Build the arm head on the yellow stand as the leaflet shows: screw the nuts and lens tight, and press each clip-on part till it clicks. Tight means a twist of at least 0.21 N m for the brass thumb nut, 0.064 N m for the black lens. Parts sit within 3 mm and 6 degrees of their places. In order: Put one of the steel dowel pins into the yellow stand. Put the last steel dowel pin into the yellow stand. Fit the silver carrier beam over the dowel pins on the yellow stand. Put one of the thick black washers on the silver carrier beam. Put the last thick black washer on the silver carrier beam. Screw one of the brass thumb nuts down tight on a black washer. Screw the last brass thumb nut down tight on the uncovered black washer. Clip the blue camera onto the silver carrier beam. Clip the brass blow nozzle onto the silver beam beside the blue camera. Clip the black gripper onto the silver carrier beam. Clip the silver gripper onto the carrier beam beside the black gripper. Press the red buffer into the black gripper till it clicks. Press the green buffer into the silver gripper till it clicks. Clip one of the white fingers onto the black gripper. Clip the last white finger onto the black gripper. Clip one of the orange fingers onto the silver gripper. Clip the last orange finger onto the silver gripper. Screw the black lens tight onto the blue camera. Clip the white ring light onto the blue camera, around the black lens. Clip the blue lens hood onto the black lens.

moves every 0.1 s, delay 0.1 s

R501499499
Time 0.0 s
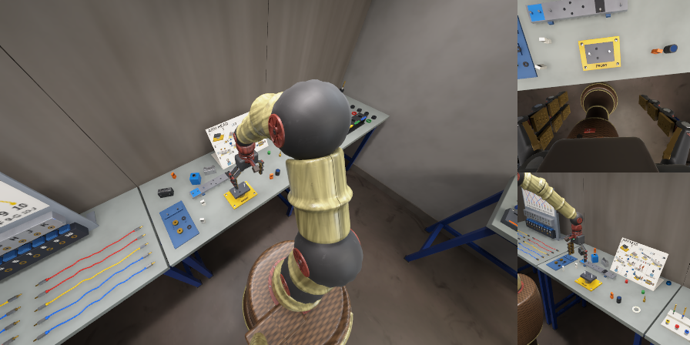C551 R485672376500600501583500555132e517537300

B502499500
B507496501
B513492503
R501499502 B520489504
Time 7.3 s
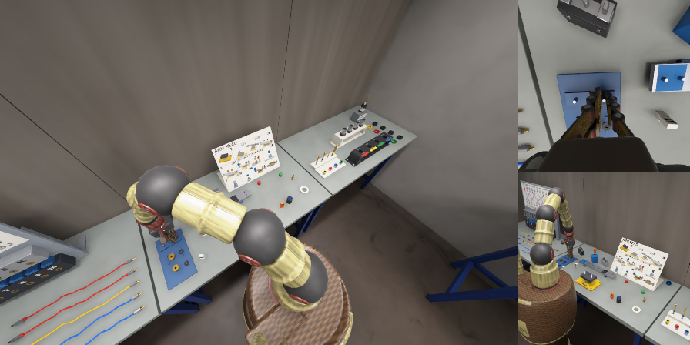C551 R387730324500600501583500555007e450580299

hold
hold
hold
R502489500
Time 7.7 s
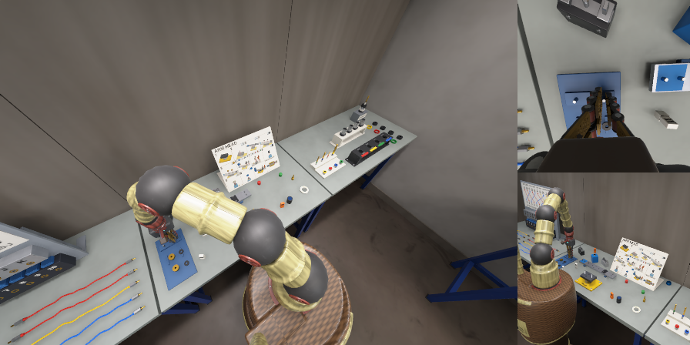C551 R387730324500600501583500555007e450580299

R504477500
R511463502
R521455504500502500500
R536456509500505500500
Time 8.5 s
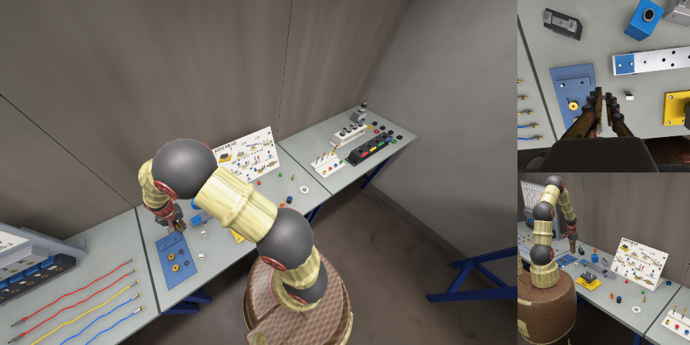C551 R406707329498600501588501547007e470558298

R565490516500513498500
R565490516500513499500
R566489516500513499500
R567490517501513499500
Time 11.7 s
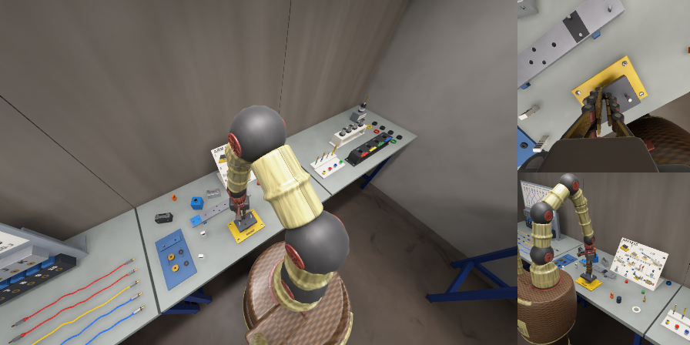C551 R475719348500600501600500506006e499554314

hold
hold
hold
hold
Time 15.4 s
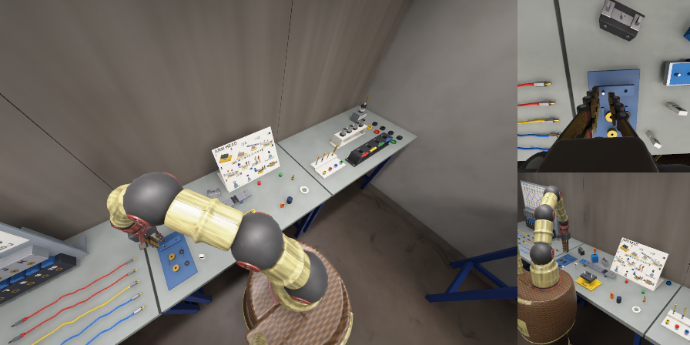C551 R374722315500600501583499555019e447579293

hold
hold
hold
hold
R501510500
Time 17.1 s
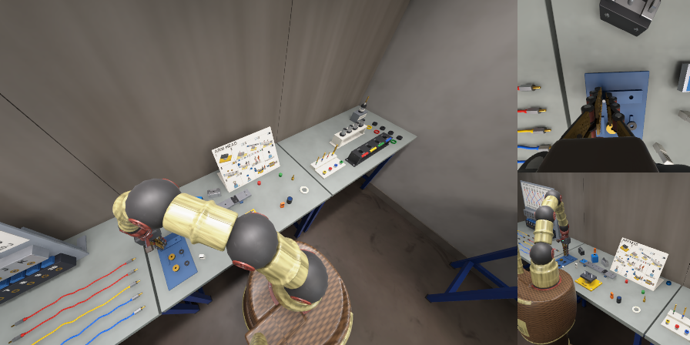C551 R374731315499600501583500556007e444585294

hold
hold
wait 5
R502497499
hold
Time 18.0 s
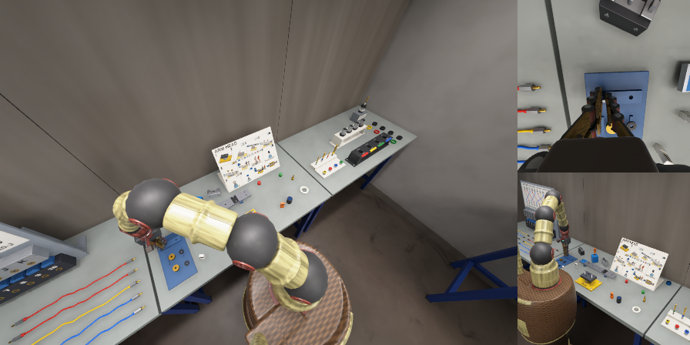C551 R374731316499600501583500556007e444585294

hold
hold
R503489500
R505477501
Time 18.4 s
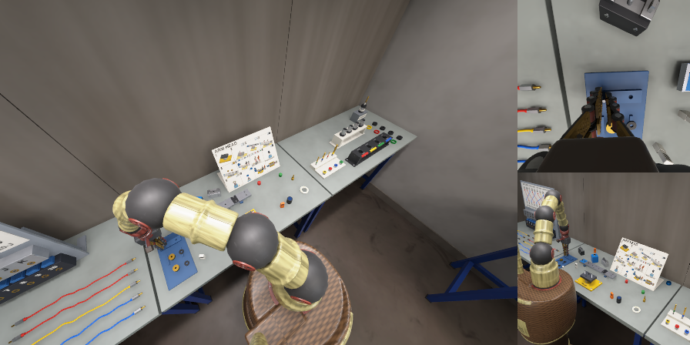C551 R374731315499600501583500556007e444585294

R513462502500498500500
R523453504500496500500
R538454508500491500500
R552461511500486499500
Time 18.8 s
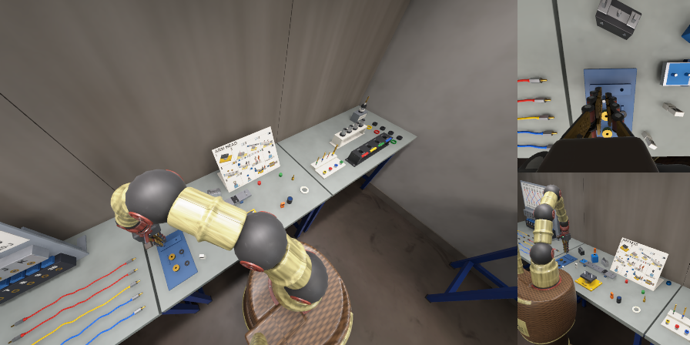C551 R381715317498600501580501560007e456569293

R562473513500481499500
R565481514500478498500
R567487514500475498500
R567488514500473499500
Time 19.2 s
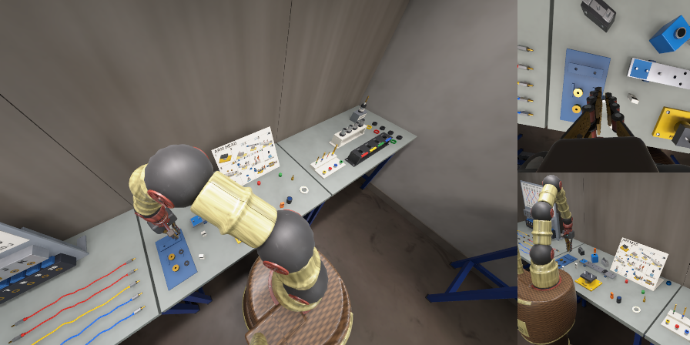C551 R405705323498600501560500580007e473556295

R568488514500471499500
R568488514500471498500
R568489514501471498500
R568490514501471499500
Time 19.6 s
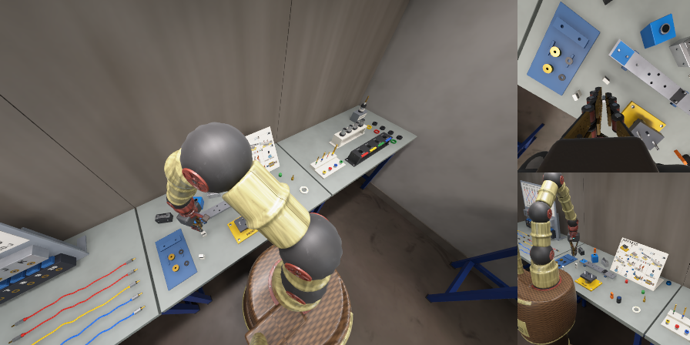C551 R433701329498600500523500597007e490547295

R568490515501472499500
R568492514501475498500
R566500514501478498500
R561510513500482498500
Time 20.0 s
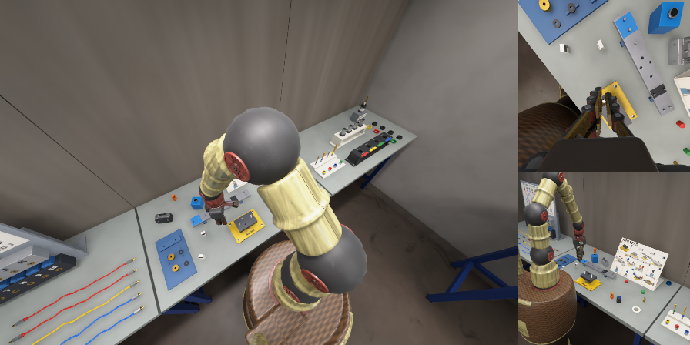C551 R457698334497600501488499599007e502542294

R548524510500487499500
R533534507501492499500
R518533504
R507524501501499499500
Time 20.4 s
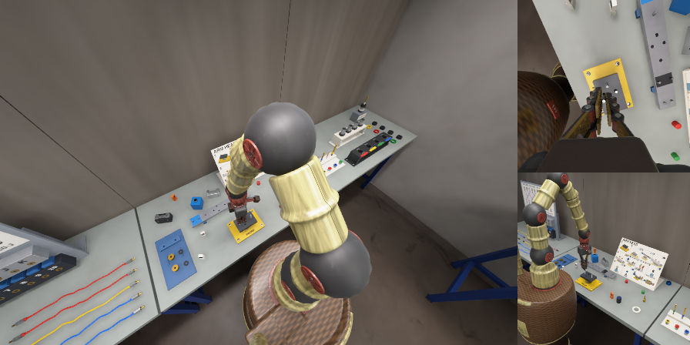C551 R478709339498600500468499595007e505547303

R503513499
hold
hold
hold
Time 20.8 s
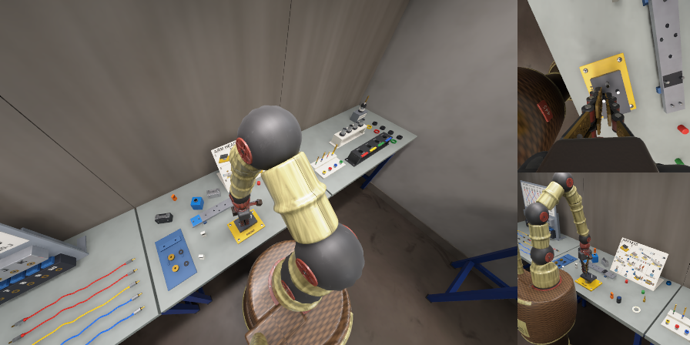C551 R479714339499600501468499595007e504549305

R501499500
hold
R500499500
R500500500
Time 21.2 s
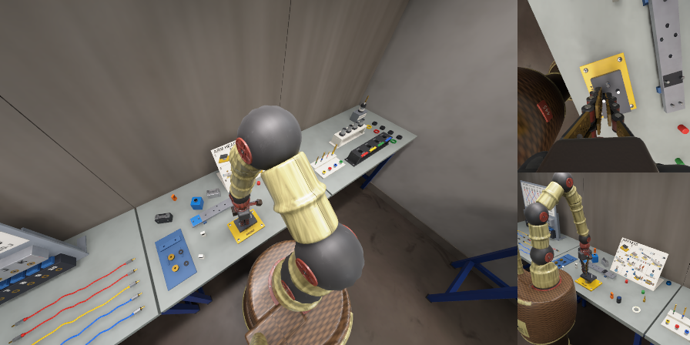C551 R479714339499600501468499595007e503549306

hold
hold
hold
R502499500
R502501500
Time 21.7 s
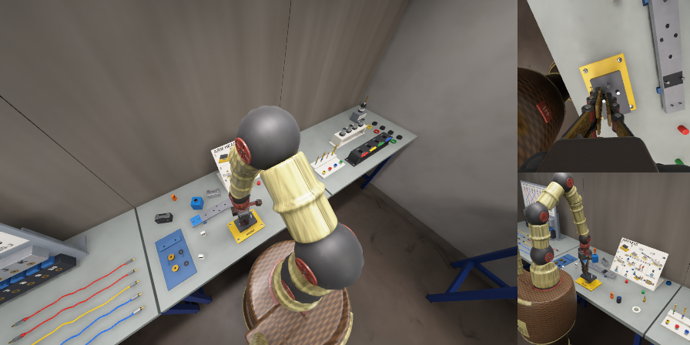C551 R478714339499600501468499595007e503549306

R502503500
R501503500
R501503500
R501504499
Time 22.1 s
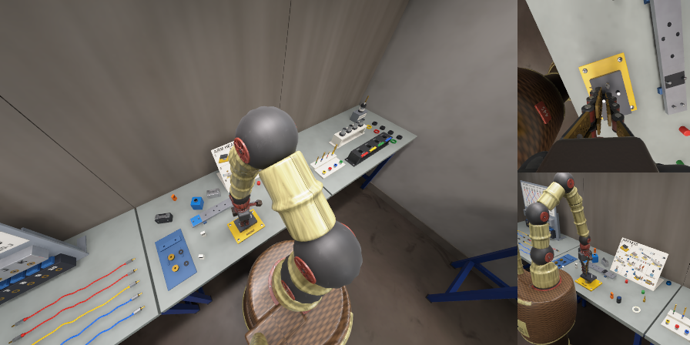C551 R479716339499600501468499595007e502550307

R501504499
R501504500
R502504500
R502504500
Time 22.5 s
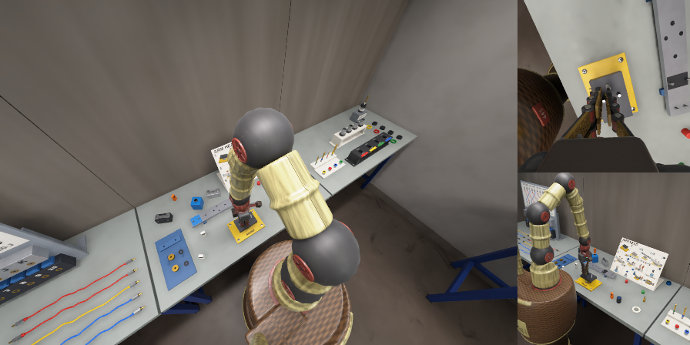C551 R478718339499600501468499595007e501552309

R501503500
hold
hold
R501500499
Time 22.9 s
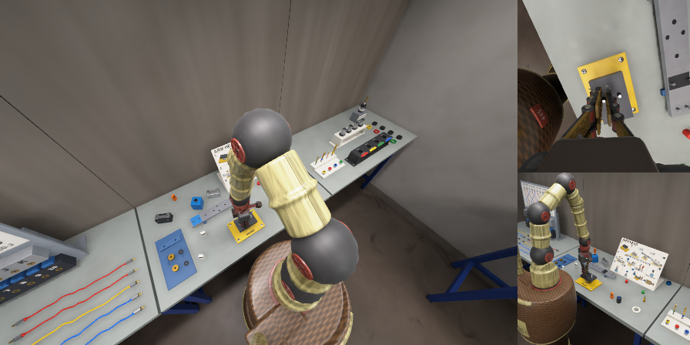C551 R478719340499600501468499595007e500553310

R501499499500500500511
hold
hold
R502499500
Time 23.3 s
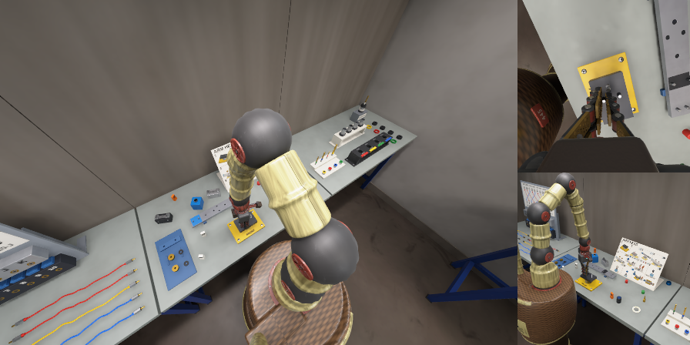C551 R478719339499600501468499595007e500552309

hold
hold
hold
hold
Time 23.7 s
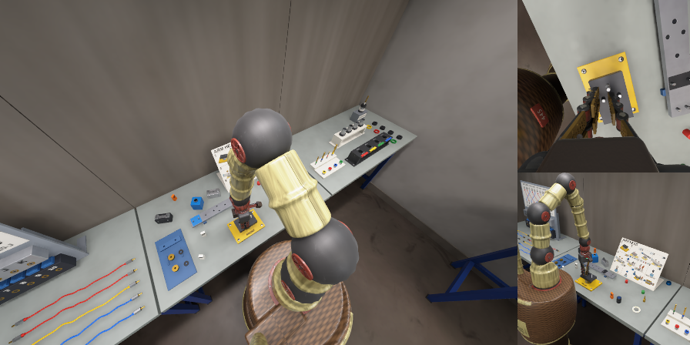C551 R479719339499600501468499595018e501553309

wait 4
R502498499
hold
hold
hold
R501490500
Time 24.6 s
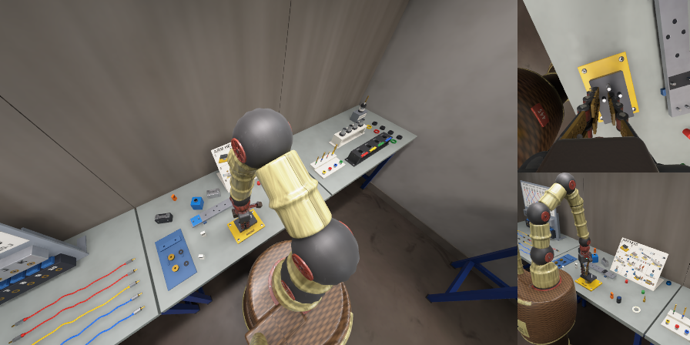C551 R479719339499600501468499595018e501552309

R500480501500499501540
R496471504500499501540
R490468509500499500540
R480475518500497499540
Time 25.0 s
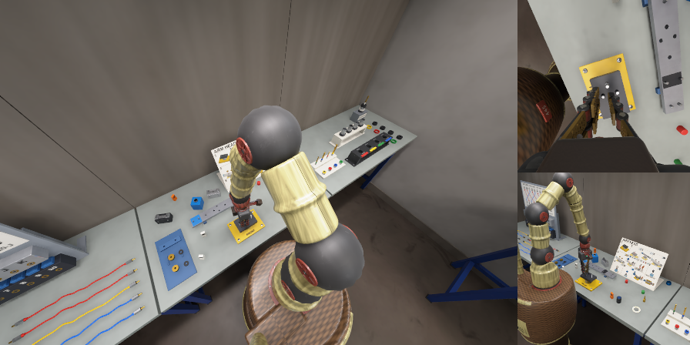C551 R478712340498600501467498594018e504548304

R471487527500494499540
R463503534499492500540
R459514537500490500540
R458521537500490500540
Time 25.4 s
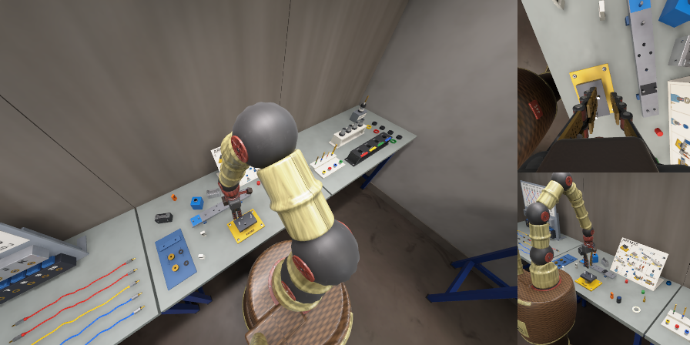C551 R464708352499600501458499591036e496551311

R459524536500490501500
R463524532501492501500
R469522528501494501500
R478517520501496501500
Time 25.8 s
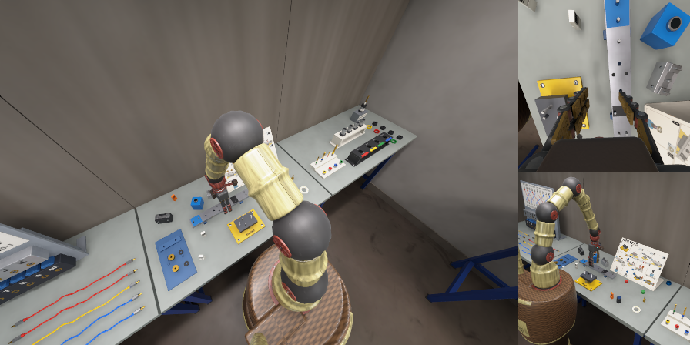C551 R449717365500600500448500585067e487561320

R488513512
R496506505
R500501501501499501500
hold
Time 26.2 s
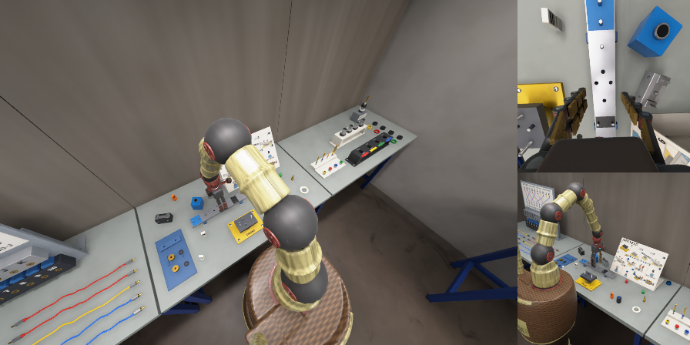C551 R442723371500600500445500583072e482568325

hold
R501510499
R501521499
R502523499
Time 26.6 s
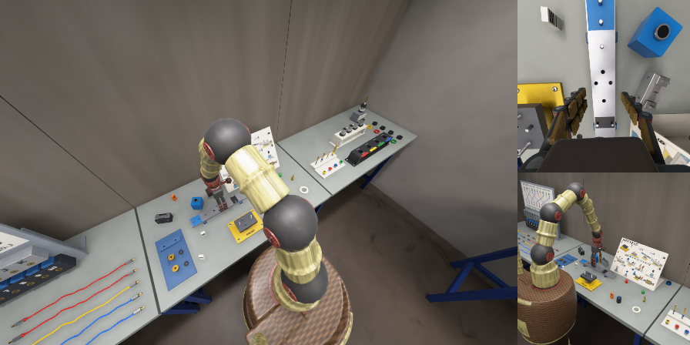C551 R442726371500600501444499583072e480571327

R501516501
R501508500
hold
hold
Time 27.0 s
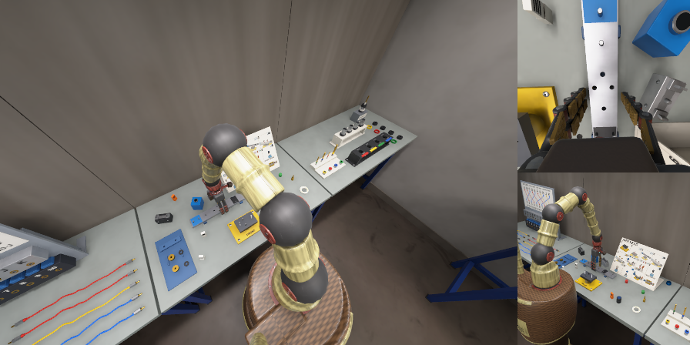C551 R442733371500600501444499583072e479574328

R502498499500500500473
hold
hold
hold
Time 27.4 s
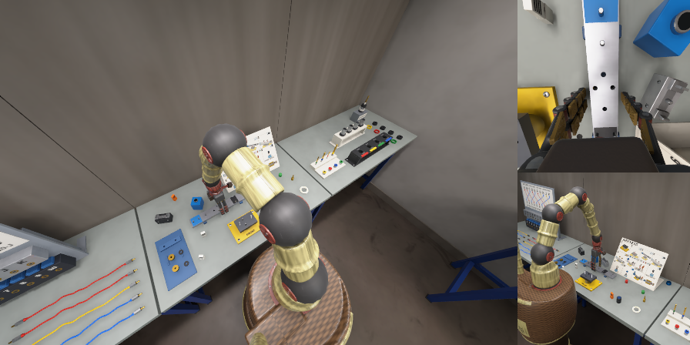C551 R442733371500600501444499583072e478574328

hold
hold
hold
hold
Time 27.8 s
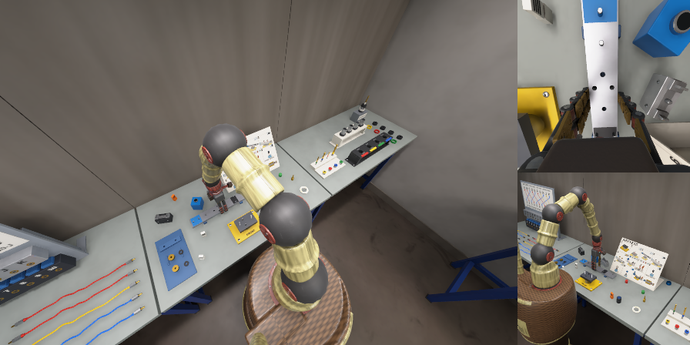C551 R442733371500600501444499583056e479574328

hold
hold
hold
hold
R504488498
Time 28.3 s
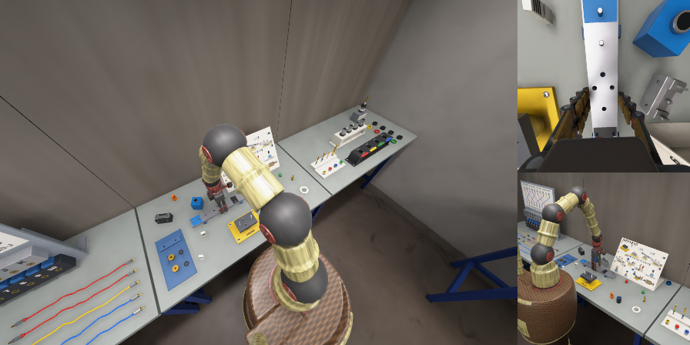C551 R442733371500600501444499583056e479574328

R508477496
R518462490501500501500
R531452481
R544453473
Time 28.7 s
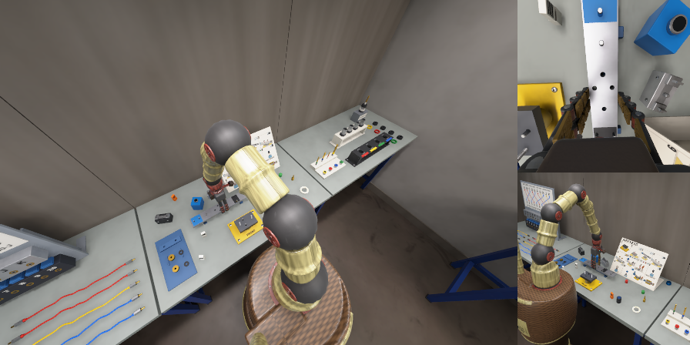C551 R446726368500600501444499583056e484568324

R551459470
R554467468
R552471469
R547481471
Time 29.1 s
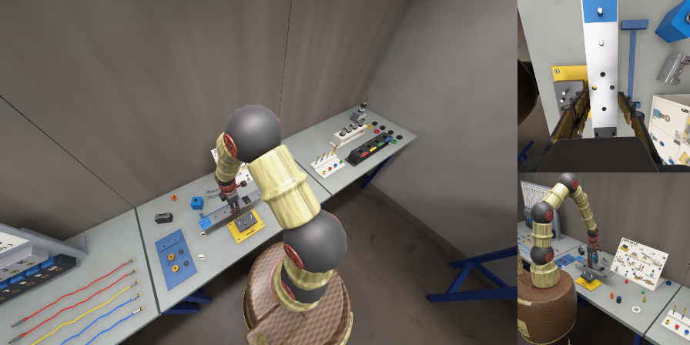C551 R468708355499600502444498583056e503548308

R540492475
R527503484
R514509493
R504507499
